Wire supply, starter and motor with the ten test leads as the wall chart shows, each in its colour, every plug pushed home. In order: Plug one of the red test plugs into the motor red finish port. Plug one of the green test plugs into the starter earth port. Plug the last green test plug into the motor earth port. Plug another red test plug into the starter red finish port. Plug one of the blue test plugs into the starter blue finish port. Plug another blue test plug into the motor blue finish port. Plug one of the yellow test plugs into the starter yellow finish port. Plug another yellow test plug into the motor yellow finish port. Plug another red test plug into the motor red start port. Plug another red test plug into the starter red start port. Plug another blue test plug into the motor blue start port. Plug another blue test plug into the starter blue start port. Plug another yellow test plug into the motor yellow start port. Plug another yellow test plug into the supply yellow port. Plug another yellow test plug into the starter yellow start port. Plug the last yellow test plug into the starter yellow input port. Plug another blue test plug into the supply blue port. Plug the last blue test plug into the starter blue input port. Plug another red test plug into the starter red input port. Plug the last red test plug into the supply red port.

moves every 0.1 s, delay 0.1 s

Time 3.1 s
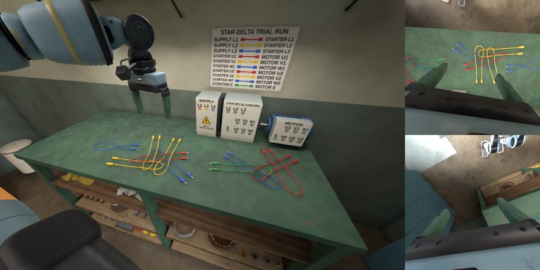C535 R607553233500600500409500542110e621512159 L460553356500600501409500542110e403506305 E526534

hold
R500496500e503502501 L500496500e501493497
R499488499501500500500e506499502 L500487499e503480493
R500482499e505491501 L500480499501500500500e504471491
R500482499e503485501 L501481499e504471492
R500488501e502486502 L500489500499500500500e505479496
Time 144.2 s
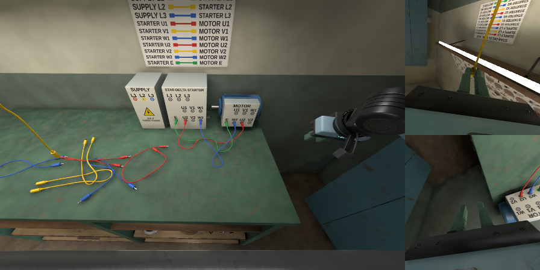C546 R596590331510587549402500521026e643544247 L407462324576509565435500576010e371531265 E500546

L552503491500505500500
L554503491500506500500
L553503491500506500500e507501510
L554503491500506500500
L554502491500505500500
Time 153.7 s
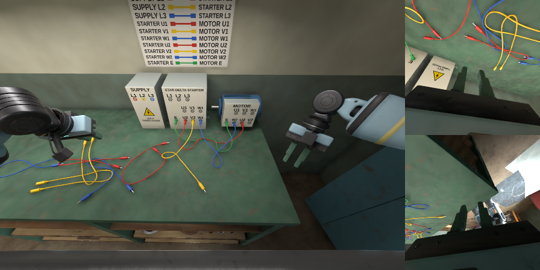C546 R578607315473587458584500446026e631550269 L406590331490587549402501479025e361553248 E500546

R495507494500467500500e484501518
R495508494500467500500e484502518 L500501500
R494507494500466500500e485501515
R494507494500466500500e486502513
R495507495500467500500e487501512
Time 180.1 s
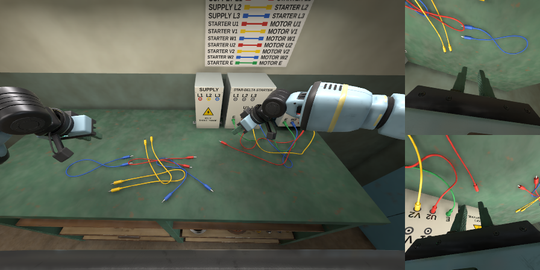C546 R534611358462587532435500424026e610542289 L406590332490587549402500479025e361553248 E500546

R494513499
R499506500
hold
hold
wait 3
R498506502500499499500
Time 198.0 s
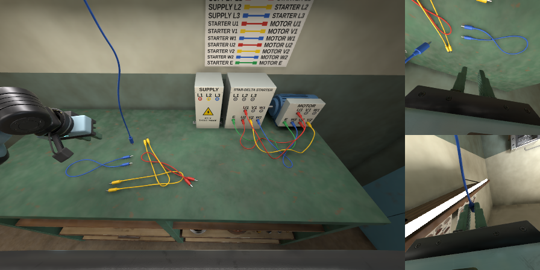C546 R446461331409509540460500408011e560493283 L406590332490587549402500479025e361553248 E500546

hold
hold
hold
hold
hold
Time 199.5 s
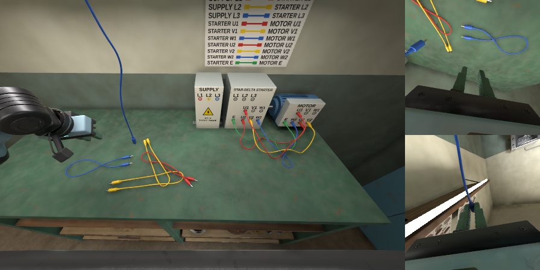C546 R446461331409509540460500408011e560493283 L406590332490587549402500479025e361553248 E500546

hold
hold
hold
hold
hold
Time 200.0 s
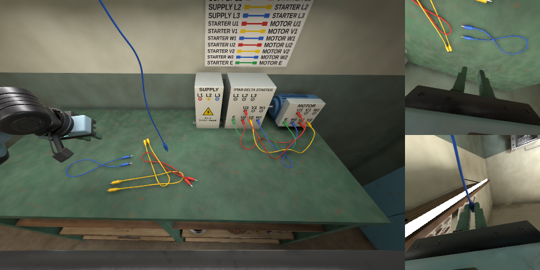C546 R446461331409509540460500408011e560493283 L406590332490587549402500479025e361553248 E500546

hold
hold
hold
hold
hold
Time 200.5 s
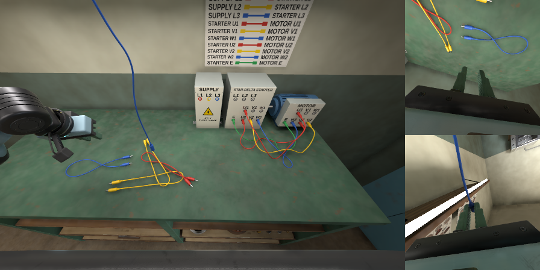C546 R446461331409509540460500408011e560493283 L406590332490587549402500479025e361553248 E500546

hold
hold
hold
hold
hold
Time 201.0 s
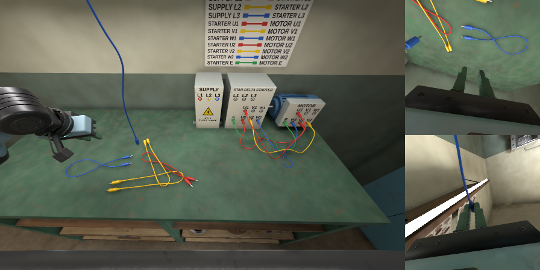C546 R446461331409509540460500408011e560493283 L406590332490587549402500479025e361553248 E500546

hold
hold
Re499507505
Re496514511
Re494517512
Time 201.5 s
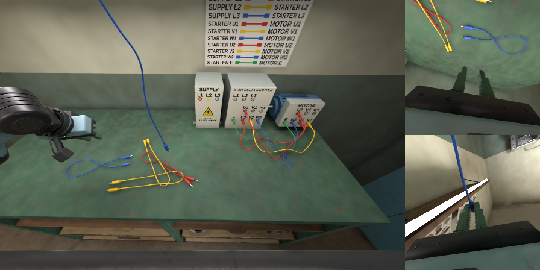C546 R446461331409509540460500408011e559496285 L406590332490587549402500479025e361553248 E500546

R500501501e493518512
Re491519512
Re490518510
Re488518509
R499501500501501500500e487517508
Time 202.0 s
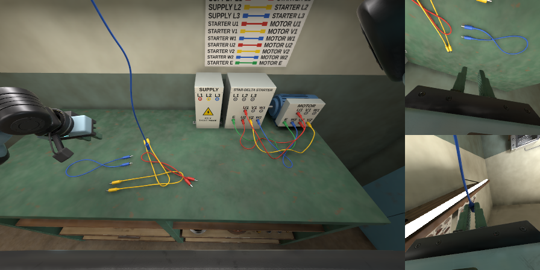C546 R446461330409509540460500408011e555504290 L406590332490587549402500479025e361553248 E500546

Re486517507
R500500500e484517506
Re482518505
Re482518503
R504500500
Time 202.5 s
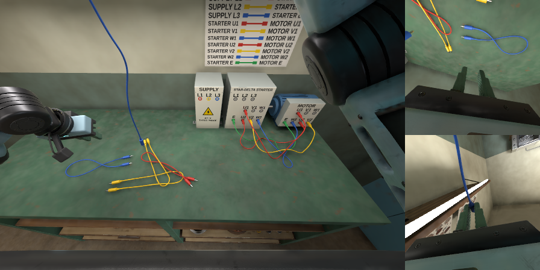C546 R446461330409508541459500409011e545515294 L406590331490587549402500479025e361553248 E500546

R510502499500502500500e504508504
R523500496500505500500e516505506
R535502496500507500500e526506508
R544503496500508500500e534507508
R549504495499509499500e537506506
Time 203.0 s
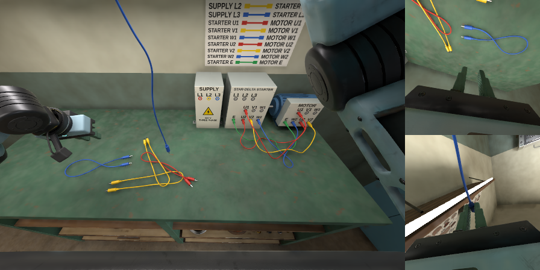C546 R460461329413508549450500413011e556518297 L406589331490587549402500479025e360553248 E500546

R551503493500510499500e537505504
R553504493500511499500
R553504494500511499500
R553504494499510499500
R552503494499510500500
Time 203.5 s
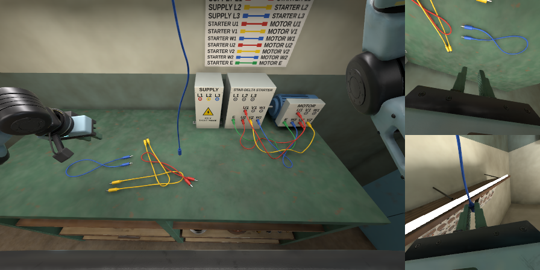C546 R486464326424508564436500423011e572522298 L406590332490587549402500479025e361553248 E500546

R552503494500511500500
R552503494500511499500
R552503493500510499500
R551504494499510500500
R551504494499510500500
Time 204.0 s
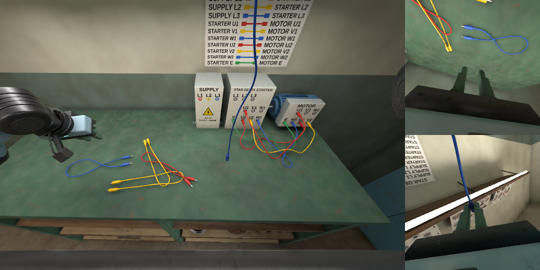C546 R515465323437508577422500437011e591524295 L406590332490587549402500479025e361553248 E500546

R549509494499510499500
R545518495499509499500
R530531497498506498500
R514542499497503497500
R506548502496502497500
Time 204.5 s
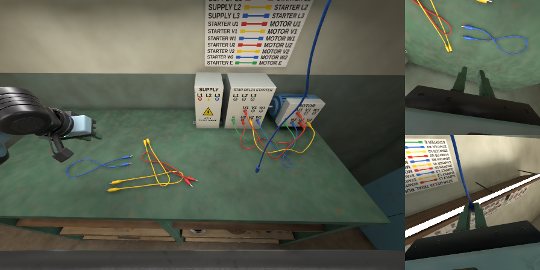C546 R537475321449511586414500449011e607531289 L406590332490587549402500479025e360553248 E500546

R505550504495501498500
R513547508494502497500e521531488
R524542514494503496500e524527482
R533534519493504496500
R538528523492505497500
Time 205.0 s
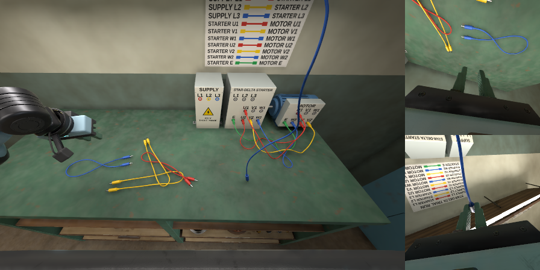C546 R545500325454522586412500453011e618547284 L406590332490587549402500479025e361553248 E500546

R541524525492505497500
R542523525493505496500
R544524525493506496500
R544524525493506497500
R544524526492506497500
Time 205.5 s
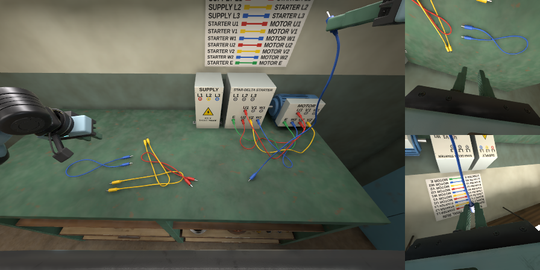C546 R568514339464536586408500462011e628555273 L406590332490587549402500479025e361553248 E500546

R544525526492506497500
R543528524492506497500
R543531521491507497500
R542534518491507497500
R540538515490506497500
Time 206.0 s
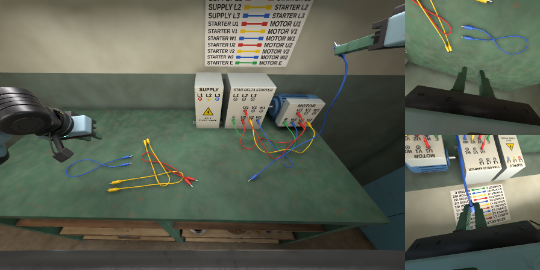C546 R594531353478553582404500474011e634559264 L406590332490587549402500479025e361553248 E500546

R538543512490506498500
R537546509489507498500
R535548505489507498500
R534550503489506498500
R533550503489506498500
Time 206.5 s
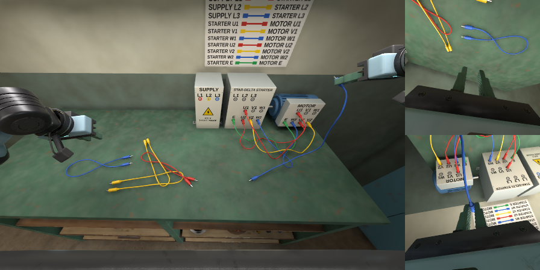C546 R612554358488568572401499484011e636563259 L406590332490587549402500479025e361553248 E500546

R533550503489506498500
R533549503489506499500
R531547503489506499500
R528544506490506499500
R525543510491505499500
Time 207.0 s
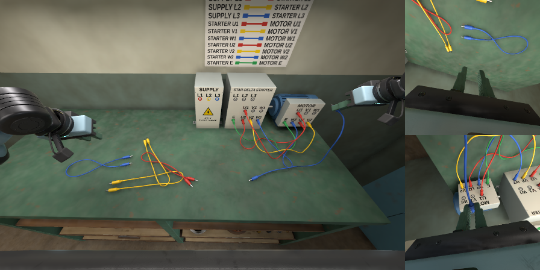C546 R629581360497582558400500495011e636567257 L406590332490587549402500479025e360553248 E500546

R519539517494504500500
R513533523496503500500
R507526525
R502520525
R500513520
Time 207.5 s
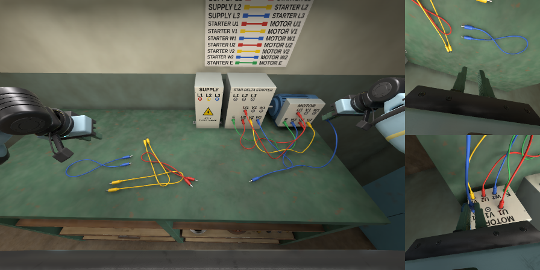C546 R637600371499587550400499500011e627571269 L406590332490587549402500479025e361553248 E500546

R499507514
R500502507
R500500502
hold
hold
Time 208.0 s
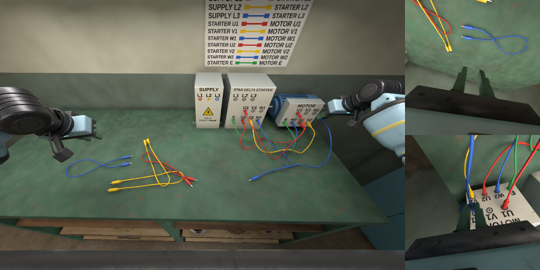C546 R637602375500587550400500500011e624570272 L406590332490587549402500479025e361553248 E500546

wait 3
R500502503
R500504506
R500503506
R501501505
R500500506
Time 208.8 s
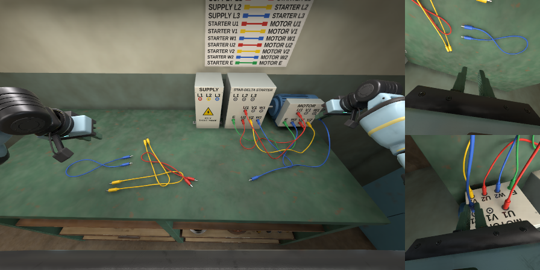C546 R637603377500587550400500500011e623570274 L406590332490587549402500479025e361553248 E500546

R500500507
R500500510
R501500511
R500500512
R500501512
